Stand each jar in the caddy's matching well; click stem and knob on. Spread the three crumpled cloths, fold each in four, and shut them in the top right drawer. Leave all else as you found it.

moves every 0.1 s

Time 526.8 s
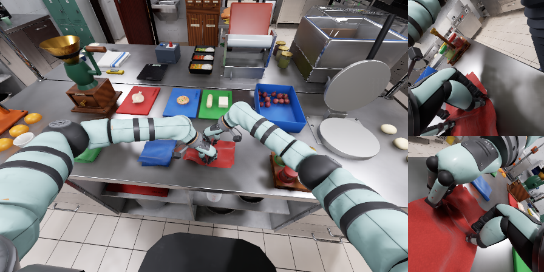C550 R506638353500600500401500513001t512527605i517540605m504541605e569589292 L503638330501600500401501513000t510472605i515459605m504458605e416573307 E506546

R500484499m500494497 L500484498
R500482498 L500482498
R501483498 L500484498
R500486499 L501486499
R500490499 L501490499
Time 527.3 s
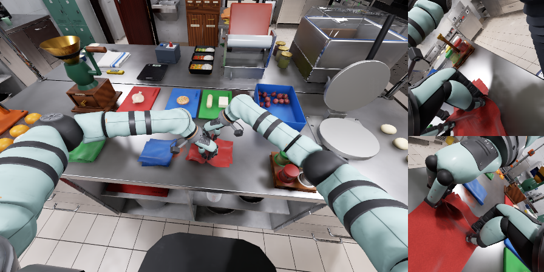C550 R506629354500600500401499513001t512528605i517540605m504541605e571586294 L503629330501600500401501513000t510472605i514459605m504459605e414569308 E506546

R501493499 L500494499
L500496499
R500498499
hold
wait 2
R500497499 L500497499
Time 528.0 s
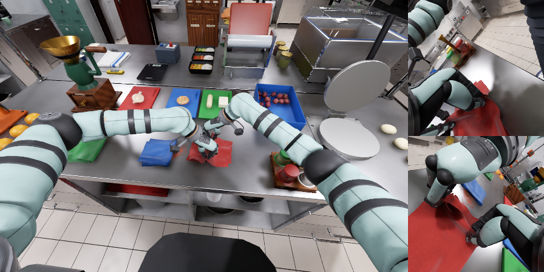C550 R506629354499600500401499513001t512528605i517540605m504541605e572585294 L503629330501600500401501513000t510472605i514459605m504459605e414568308 E506546

R501494499 L500495499
R501491498 L500491499
R500488498 L500488498
R500484499 L501485498
R500483499 L501483499
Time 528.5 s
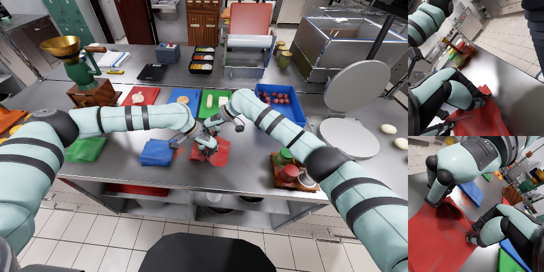C550 R506624354499600500401499513001t512528605i517540605m504541605e573583295 L503624330501600500401501513000t510472605i514459605m504459605e414565309 E506546

R501484499 L500484499
R501486498 L500487498
R500490498 L500490498
R500493499 L500493499
hold
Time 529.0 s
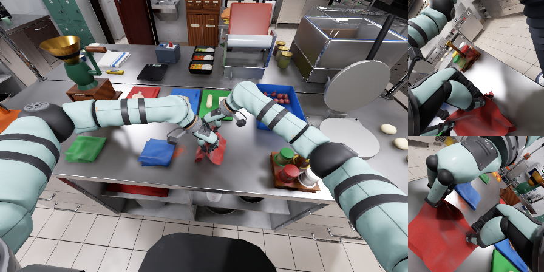C550 R506618354500600500401499513001t512528605i517540605m504541605e574581296 L502618330501600500401501513000t510472605i514459605m504459605e413562309 E506546

L501498499
hold
hold
R502496498 L501497498
R503494498500500499500 L503494498500500499500
R506490498500500497500 L506490498500500497500
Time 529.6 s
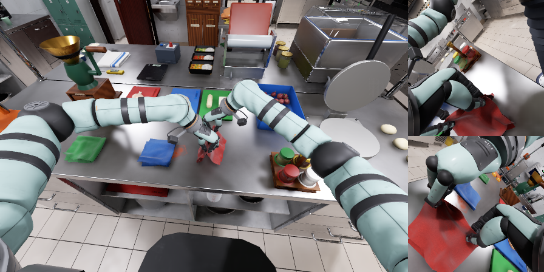C550 R506617353500600500401500513001t512528605i517540605m504541605e574580296 L503617330502600500401502513000t510472605i514459605m504459605e413561309 E506546

R509486498499500495500 L509486498499500496500
R512484497499500493500 L512484497499500494500
R515484497499500491500 L515484497499500492500
R517487497498500490500 L516488497499500490500
R517491496498500489500 L517492497499500489500
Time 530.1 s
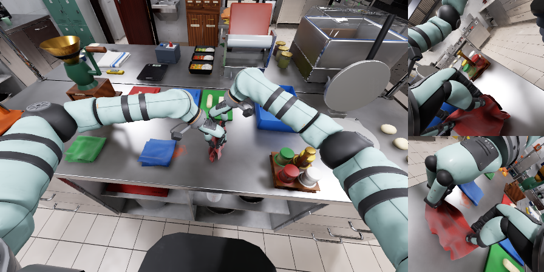C550 R513610353512599499402512513001t512528605i517540605m504541605e577572298 L510610329512599498402512513000t510472605i514459605m504458605e414563309 E506546

R518494496498500488500 L517494496499500488500
R518494497499500487500 L517494496498500488500
R517494497499500488500 L517495496498500488500
R515496497498500488500 L516496497499500488500
R506501498498500488500 L507502498499499488500
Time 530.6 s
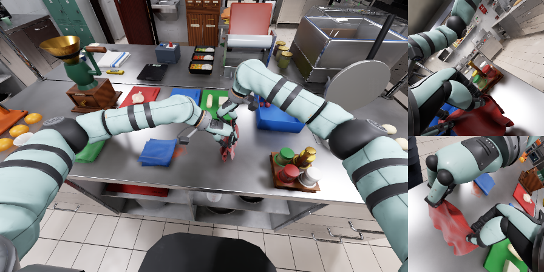C550 R523607351534594496407534513000t512528605i517540605m504541605e579565300 L520607328534594495407534512000t510472605i514459605m504458605e416573308 E506546

R496507499498500489500 L496508499499499489500
R488510500499500492500 L487511500499500492500
R482512500500500495500 L483512501499500495500
R481512501 L482512501500500497500e489511489
R482512501 L482512501
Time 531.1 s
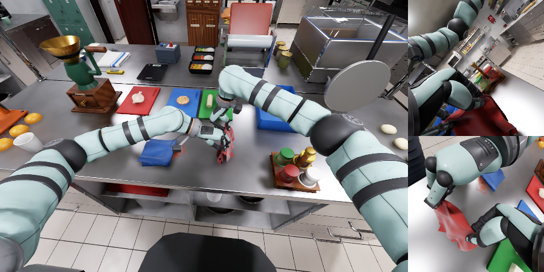C550 R518613352548588493413548512000t512528605i517540605m504541605e568565302 L515613329548587494413548511000t510472605i514459605m504458605e411584300 E506546

R482511501 L482512501500500501500
R482511501500500502500 L482512501500500502500
R484510501 L484510501500500503500
R486508500501499502500 L487508501
R491505500 L491505500
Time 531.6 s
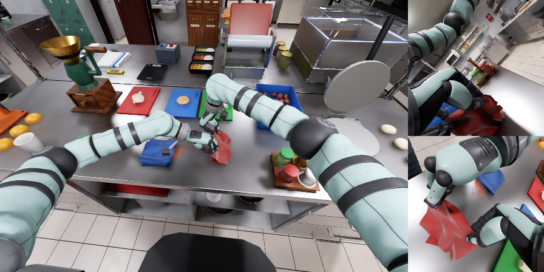C550 R508620353546589494412546511000t512528605i517540605m504541605e558568302 L505620330546589494412546511000t510472605i514459605m504458605e406586296 E506546

R495502499501500501500 L495502499501500501500
L498500499
hold
hold
hold
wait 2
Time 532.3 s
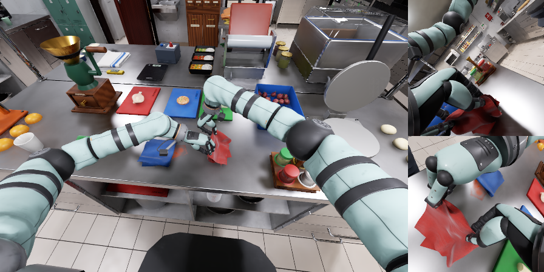C550 R507621353545589494412546512000t512528605i517540605m504541605e557568302 L504621330545589494412545511000t510472605i514459605m504458605e405586296 E506546

L502498499
hold
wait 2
R501497499 L500498498
R500496499 L499496498
R498494499 L498494499
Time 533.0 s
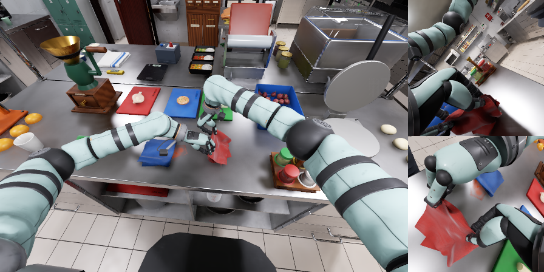C550 R507621354545589494412546512000t512528605i517540605m504541605e557568302 L504621330545589495412545511000t510472605i514459605m504458605e405586296 E506546

R496493499 L496492500
R496492499 L495492500
R496491499 L496492499
R497493499 L497494499
R499495498 L499495499
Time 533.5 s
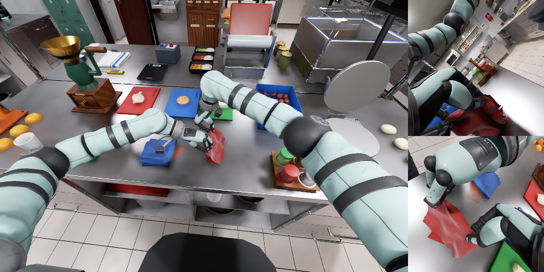C550 R504617354545589494412546512000t512528605i517540605m504541605e554566302 L501618330545589495412545511000t510472605i514459605m504458605e403584296 E506546

R500497498 L500497499
hold
hold
hold
B500503500
B500513500
